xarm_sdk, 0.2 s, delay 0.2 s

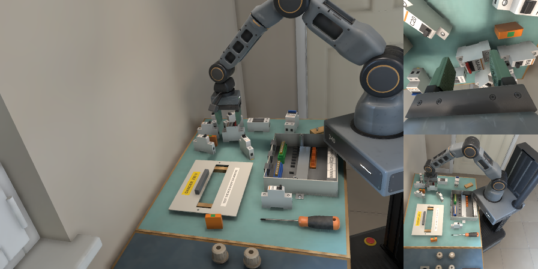R 432 -323 111, -1 1 -100, 88 -48 -1, 60. Base. Camera 670 799 703, -10 -87 -49, -97 20 -16
arm.set_servo_cartesian([431.7, -323.5, 110.5, -179.5, -0.2, 61.1])
arm.set_gripper_position(546)
base.move(0.0, 0.0, 0.0)

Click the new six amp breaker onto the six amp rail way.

arm.set_servo_cartesian([494.3, -396.0, 108.7, -180.0, -0.4, 62.4])
